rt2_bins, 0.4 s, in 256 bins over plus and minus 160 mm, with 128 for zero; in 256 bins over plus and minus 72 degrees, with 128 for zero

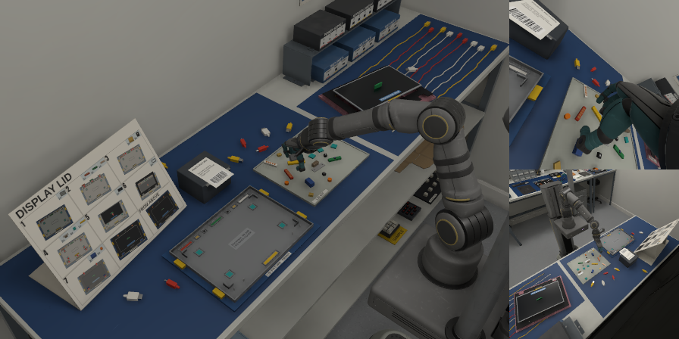R 564 0 93, -1 1 -100, 93 -37 -1, 33, tips 13 8 92, 13 70 92, 5 37 63. Base. Camera -119 970 1169, 48 -56 -68, -76 -65 0

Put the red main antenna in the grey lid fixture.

0 142 115 95 128 128 126 150 128 128 128 128 128 128 128 128 128 128 128 128
